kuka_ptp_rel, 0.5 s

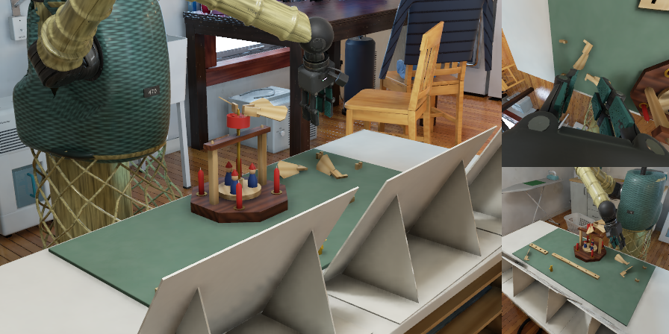R joints 126 15 50 93 -27 -57 54, 721 99 205, -20 34 -92, -21 -93 -30, 37. Torso joints 571. Base. Camera 1743 -1377 702, -61 72 -34, 77 64 -2

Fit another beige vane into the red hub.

PTP_REL {A1 0.80, A2 -17.80, A3 -7.81, A4 -2.92, A5 -7.19, A6 4.44, A7 21.08}
